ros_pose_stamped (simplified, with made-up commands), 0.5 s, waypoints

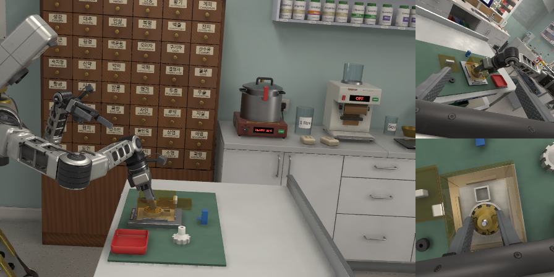R 505 -279 907, 37 -11 -92, -30 -95 0, 39. L 388 26 1113, 48 -84 -24, -75 -54 38, 110. Camera 3 -1825 1540, 39 89 -24, 92 -39 7
right_pose: {position: {x: 0.5051, y: -0.2792, z: 0.9067}, orientation: {x: 0.969, y: -0.149, z: 0.195, w: 0.028}}
right_gripper: {position: 0.0391}
left_pose: {position: {x: 0.3883, y: 0.0264, z: 1.1134}, orientation: {x: 0.746, y: -0.252, z: 0.459, w: 0.411}}
left_gripper: {position: 0.1100}

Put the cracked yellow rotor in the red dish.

right_pose: {position: {x: 0.5050, y: -0.2795, z: 0.9088}, orientation: {x: 0.969, y: -0.149, z: 0.195, w: 0.028}}
right_gripper: {position: 0.0161}
left_pose: {position: {x: 0.3885, y: 0.0263, z: 1.1135}, orientation: {x: 0.746, y: -0.252, z: 0.459, w: 0.411}}
